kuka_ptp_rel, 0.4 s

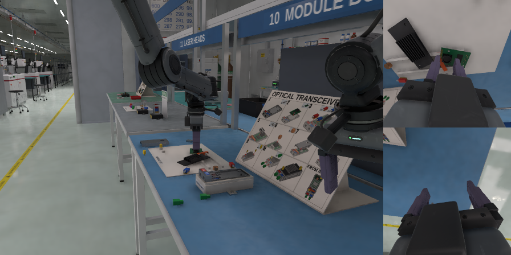R joints -28 35 -6 130 -63 -70 88, 258 -260 146, 26 -3 -97, 3 -100 4, 94. L joints 20 -3 29 65 56 -75 62, 449 424 41, 0 0 -100, 60 80 0, 34. Torso joints 610. Base. Camera -209 -427 341, 58 78 -21, 80 -60 0

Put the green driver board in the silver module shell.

R: PTP_REL {A1 0.03, A2 -0.03, A3 0.01, A4 -0.01, A5 -0.05, A6 -0.01, A7 0.01}
L: PTP_REL {A1 0.37, A2 -0.32, A3 1.14, A4 -0.90, A5 -1.19, A6 1.16, A7 0.40}
